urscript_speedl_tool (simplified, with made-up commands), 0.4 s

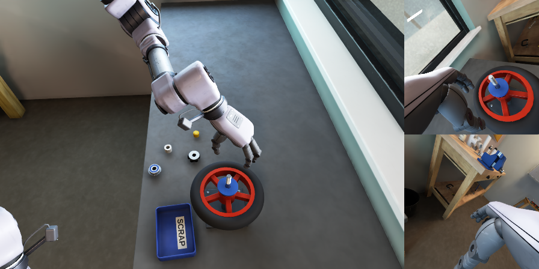R -321 654 66, 0 100 0, 34 0 -94, 96, tips 15 -12 123, 26 105 124, 5 106 125, -16 106 122, -40 102 103. L 70 568 392, 0 100 0, -91 0 42, 67, tips 15 -5 124, 24 -88 126, 5 -88 125, -11 -40 66, -27 -37 59. Base. Camera 735, -1 77 63, 100 1 0

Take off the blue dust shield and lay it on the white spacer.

right: speedl(in_tool([0.000, 0.000, 0.000, 0.00, 0.00, 0.00]), a=5)
right: rq_move(0)
right: set_thumb([0.000, 0.000, 0.000])
right: set_index([0.000, 0.000, 0.000])
right: set_middle([0.000, 0.000, 0.000])
right: set_ring([0.000, 0.000, 0.000])
right: set_little([0.000, 0.000, 0.000])
left: speedl(in_tool([0.130, -0.028, 0.045, -0.01, 0.03, 0.00]), a=5)
left: rq_move(76)
left: set_thumb([0.000, 0.000, 0.000])
left: set_index([0.000, 0.000, 0.000])
left: set_middle([0.000, 0.000, 0.000])
left: set_ring([0.000, 0.000, 0.000])
left: set_little([0.000, 0.000, 0.000])
set_base([0.000, 0.000, 0.000])
